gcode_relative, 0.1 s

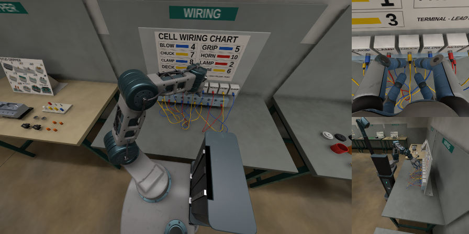R -94 -541 246, -3 -61 -79, -68 59 -43, 35, tips 0 -27 158, 27 0 157, 0 27 158, -27 0 158. Base. Head -83 52. Camera -51 87 736, 7 -62 -78, -99 -12 0

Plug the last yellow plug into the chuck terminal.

G91 G1 X0.3 Y16.6 Z12.5 A0.8 B0.1 C0.5 S41.3
M100 (thumb) 0.0 -0.9 0.1
M100 (index) 1.2 0.0 0.0
M100 (middle) 0.0 1.6 0.0
